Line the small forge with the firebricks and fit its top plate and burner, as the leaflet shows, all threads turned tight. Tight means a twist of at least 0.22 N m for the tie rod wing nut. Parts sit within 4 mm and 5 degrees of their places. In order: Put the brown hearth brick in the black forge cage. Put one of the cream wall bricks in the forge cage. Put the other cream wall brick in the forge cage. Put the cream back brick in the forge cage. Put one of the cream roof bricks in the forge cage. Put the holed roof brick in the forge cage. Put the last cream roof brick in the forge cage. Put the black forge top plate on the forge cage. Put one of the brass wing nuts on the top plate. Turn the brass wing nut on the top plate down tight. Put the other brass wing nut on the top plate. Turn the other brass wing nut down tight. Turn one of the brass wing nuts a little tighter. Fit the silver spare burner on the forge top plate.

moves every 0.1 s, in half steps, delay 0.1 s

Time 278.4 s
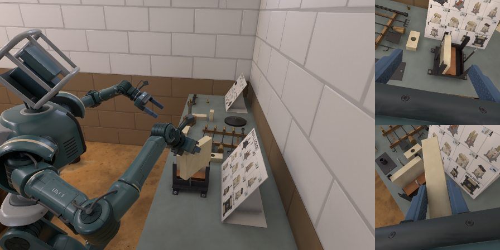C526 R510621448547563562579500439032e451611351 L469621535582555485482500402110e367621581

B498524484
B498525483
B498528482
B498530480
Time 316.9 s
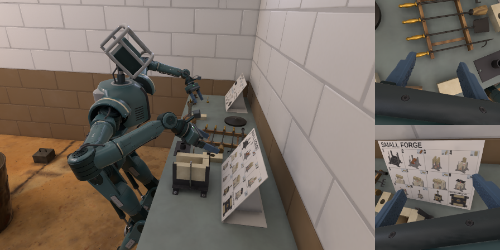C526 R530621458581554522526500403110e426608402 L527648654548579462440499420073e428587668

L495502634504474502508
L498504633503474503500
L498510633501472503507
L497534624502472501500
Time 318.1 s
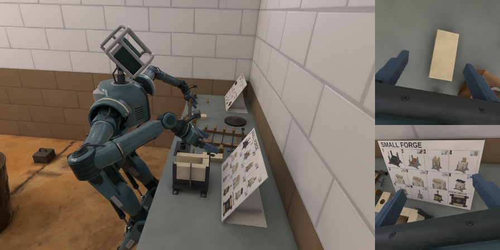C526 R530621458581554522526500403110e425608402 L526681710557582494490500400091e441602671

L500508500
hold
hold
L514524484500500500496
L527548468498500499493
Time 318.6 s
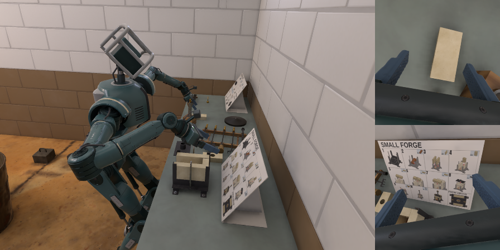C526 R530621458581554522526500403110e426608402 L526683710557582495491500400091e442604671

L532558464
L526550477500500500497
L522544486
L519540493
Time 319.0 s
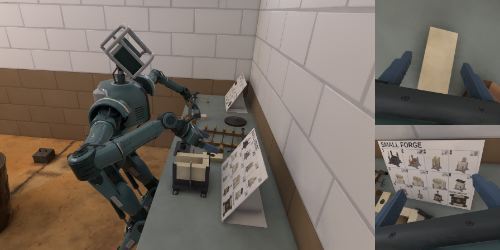C526 R530621458581554522526500403110e426608402 L531693704558582494491499400081e447609670

L517536497
L514532498
L510518498
L503506499500500500497
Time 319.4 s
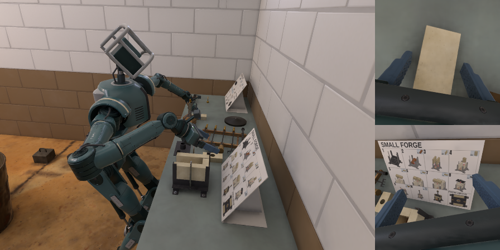C526 R530621458581554522526500403110e426608402 L535701703557582494491499400081e452616669

hold
hold
hold
hold
L500500500500500500460
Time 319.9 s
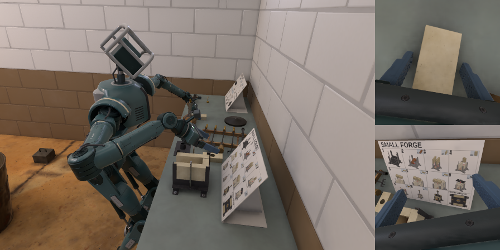C526 R530621458581554522526500403110e426608402 L535702703557582494491499400078e453617668

L500500500500500500460
L500500500500500500460
L500500500500500500460
L500500500500500500490
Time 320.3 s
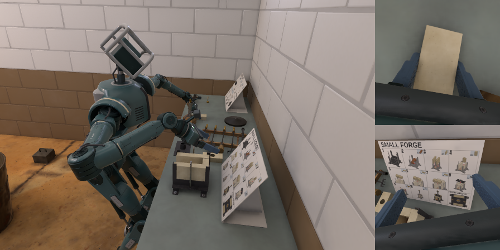C526 R530621458581554522526500403110e426608402 L535702703557582494491499400056e453617668

L500500500500500500490
L500492500500500500490
L500480500
L501464503
L500454500
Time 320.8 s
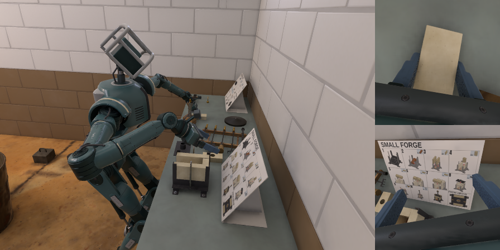C526 R530621458581555522526500403110e426608402 L535700703557582494491499400056e452615669

L500456500
L500464500
L500478500
L500490500
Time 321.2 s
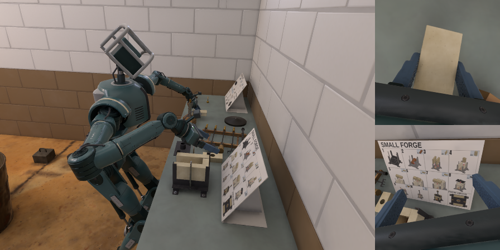C526 R530621458581554522526500403110e426608402 L535692703557582494491499400056e449611670

hold
hold
L500464496500506500500
L500424491500512500500
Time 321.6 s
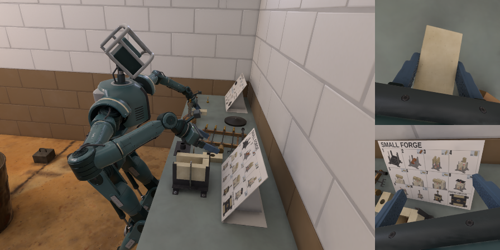C526 R530621458581554522526500403110e426608402 L535691703557582494491499400056e449610670

L499390488500518500500
L500376485498522499500
L500368480498524499500
L501372470500526500500
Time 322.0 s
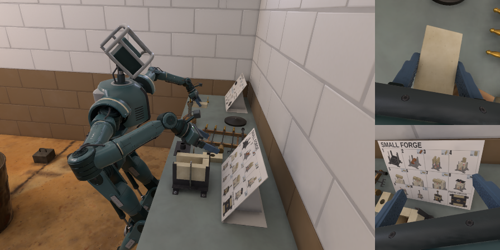C526 R530621458581554522526500403110e426608402 L536670701556582487479499402056e443603671

L505396441500528500500e484492502
L509430412500530500500
L511474387500528500500
L512510371500526500500
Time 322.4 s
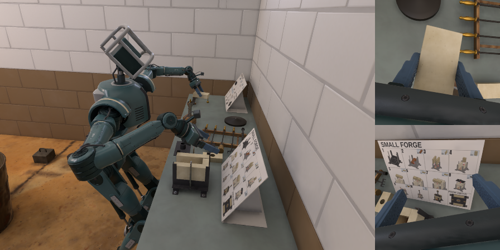C526 R530621458581555522526500403110e426608402 L536648689553582477460500408056e439600671

L514530366498524499500
L513534368498524499500
L511534367498524499500
L512534365500524500500
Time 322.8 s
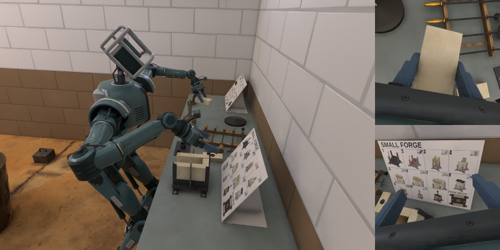C526 R530621458581554522526500403110e426608402 L539653661548582468444500417056e438599671

L512534365500524500500
L511534367498524499500
L511532369498524499500
L511532367500524500500
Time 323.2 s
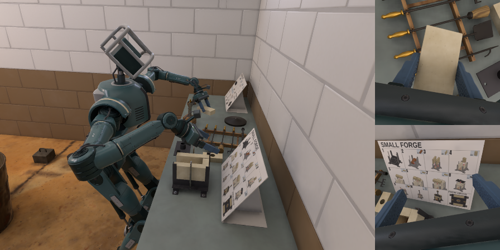C526 R530621458581555522526500403110e426608402 L541660633541582460430500428056e445605670

L511532367500524500500e567550482
L511532369500524500500e571550475
L510528380500522500500e570544470
L508526394500518500500
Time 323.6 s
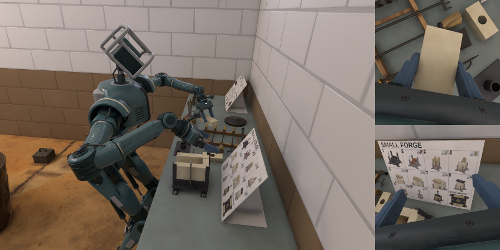C526 R530621458581554522526500403110e426608402 L543667605533582453419500442056e459615667

L507516422500514500500
L503512449500508500500
L502504477498504499500
L500500491
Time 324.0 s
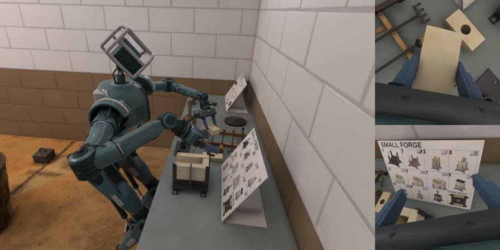C526 R530621458581555522526500403110e426608402 L545671588528582450413500451056e470622661

hold
hold
L499500502 B497498500
B489492501
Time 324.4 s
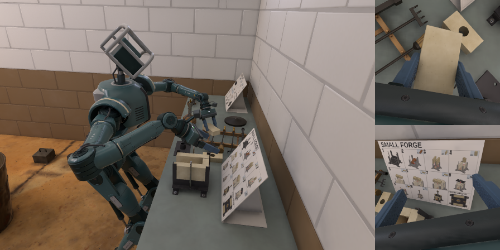C526 R530621458581554522526500403110e426608402 L545672586528581449413500451056e470622661

B478483502
B467475502
B461471502
B461471502
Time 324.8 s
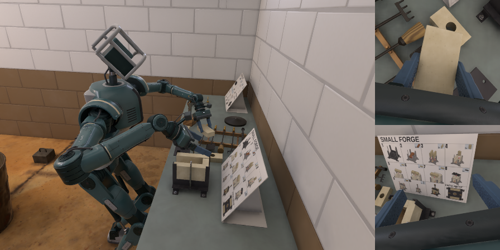C526 R519621452581555522526500403110e417608397 L533672581528581449413499451056e461622656

B465474503
B473480502
L502500501 B484488501
hold
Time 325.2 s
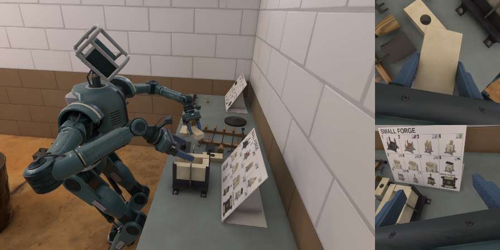C526 R504621444581554523527500404110e402608388 L518671573529581450413500450056e444622647

hold
hold
hold
hold
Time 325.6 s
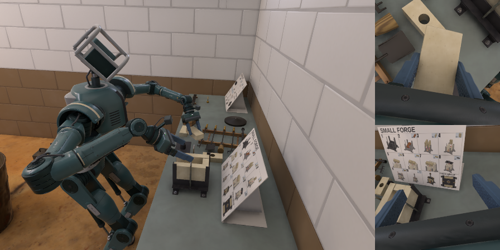C526 R504621444581555523527500404110e401608387 L518672573528581449413499450056e442622646

hold
hold
L502482468500506500500
L505464432500514500500
L510448403500520500500
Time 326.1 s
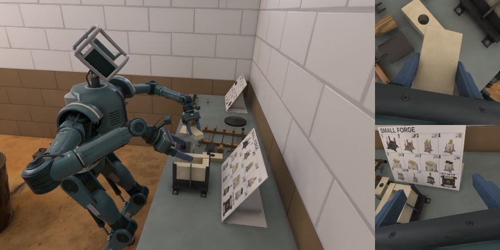C526 R504621444581554523527500404110e401608387 L518671571528581449413499452056e444623645

L510440392500522500500
L511432386500524500500
L509426385500524500500
L508424387500524500500
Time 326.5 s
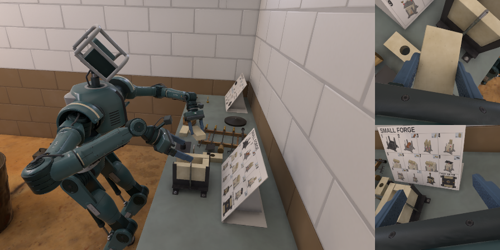C526 R504621444581555522527500404110e401608387 L520658549519582445406499466056e459625634

L508426387501524498500
L509434385499526497500
L509448385498526499500
L506494391500526500500
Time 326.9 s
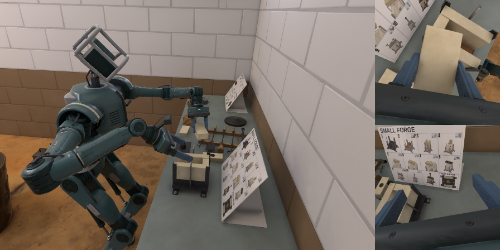C526 R504621444581554522527500404110e401608387 L522643525509582443401500484056e475621614

L506544401500528500500
L506578421500526500500
L504584443500520500500
L502568461499514497500
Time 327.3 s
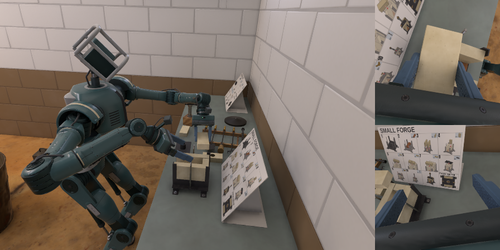C526 R504621444581555522527500404110e401608387 L523649504497582443400499504056e482622595

L502546477499508497500
L502522490
L501508498
L499500502500500500500
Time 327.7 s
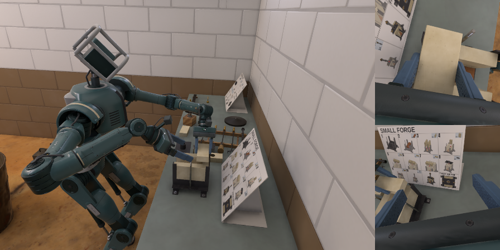C526 R504621444581554523527500404110e401608387 L524659498494582442401500511056e482626588

hold
hold
L503502499
L503508499501502503500
L502510496
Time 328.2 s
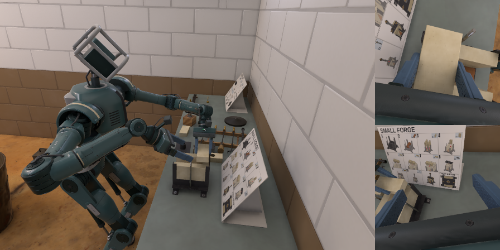C526 R504621444581554523527500404110e401608387 L524660498494582442401501511056e482627588

L500510496499502502500
L502508496
L501508498
L501508498
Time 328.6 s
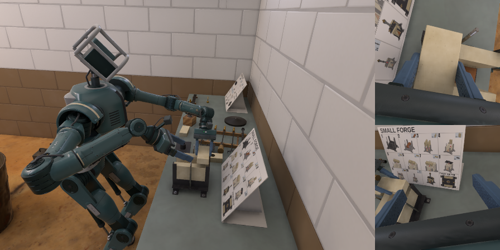C526 R504621444581554523527500404110e401608387 L524662497492581443401499513056e482627587

L501510498499502502500
L500510500
L500510500
L500510500
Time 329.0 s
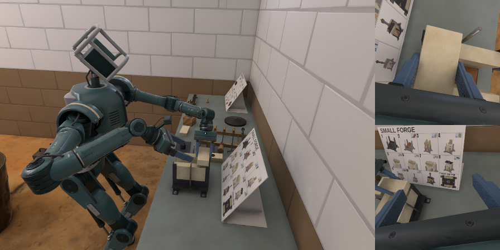C526 R504621444581554523527500404110e401608387 L524664497491581442401498514056e482628586

L500510500
L500510500
L500510500
L500508500
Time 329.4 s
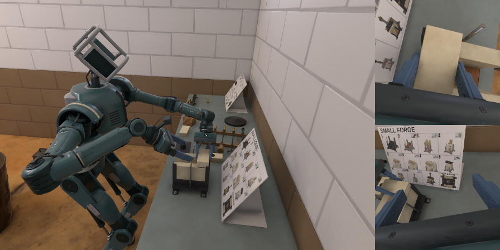C526 R504621444581554523527500404110e401608387 L524667497491581442401498513056e482629586

L500510500
hold
L500500500
hold
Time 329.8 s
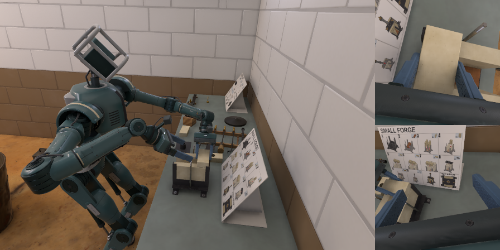C526 R504621444581554523527500404110e401608387 L524667497491581442401499513056e481630586

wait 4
L500500500500500500510
L500500500500500500506
hold
hold
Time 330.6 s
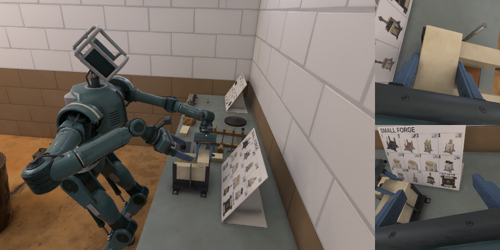C526 R504621444581554523527500404110e401608387 L525667497491581442401499513056e481630586

hold
hold
L500490500
L500468500
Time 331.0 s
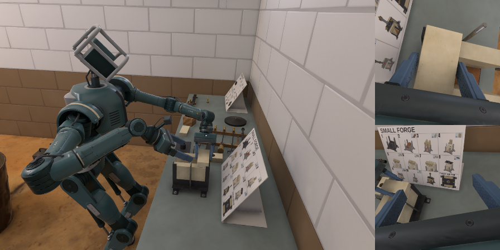C526 R504621444581554523527500404110e401608387 L525667497491581442401498513062e481630586

L502444505
L502430514
L503430521
L503444521
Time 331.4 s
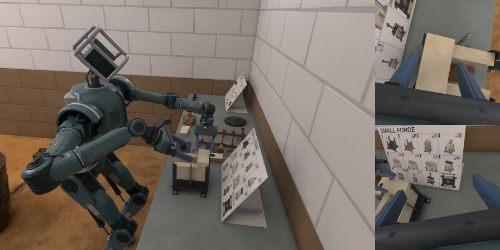C526 R504621444581554523527500404110e401608387 L525655499491581442401499514062e483625587

L502464514
L502484505
hold
hold
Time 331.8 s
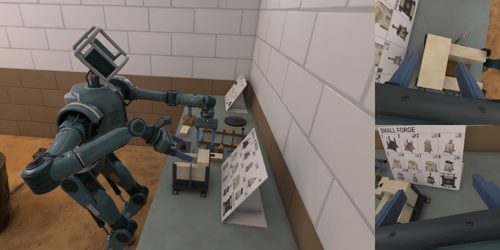C526 R504621444581554523527500404110e401608387 L525648501491581442401499513062e483621589

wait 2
L508506517506484501500
L516512536513468501500
L525516556517456501500
L528520564520450500500
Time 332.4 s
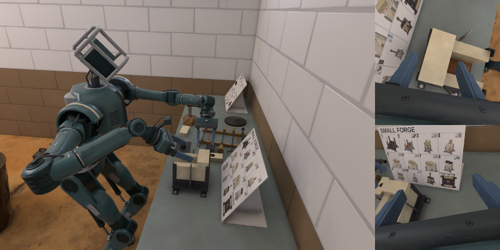C526 R504621444581554523527500404110e401608387 L527650505497584445400498502062e483620592

L529522566522446501500
L526524567520444505500
L525526569521444507500
L525528569520444509491
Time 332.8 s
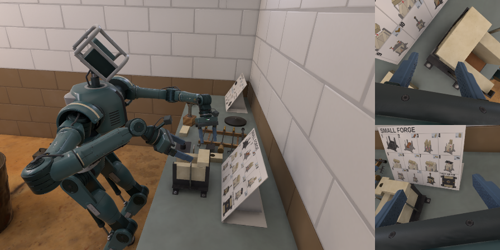C526 R504621444581554523527500404110e401608387 L533654518513591460407498464062e481618599

L524528566519446511500
L523528566516446514488
L518532561515444516500
L515538558514444517500
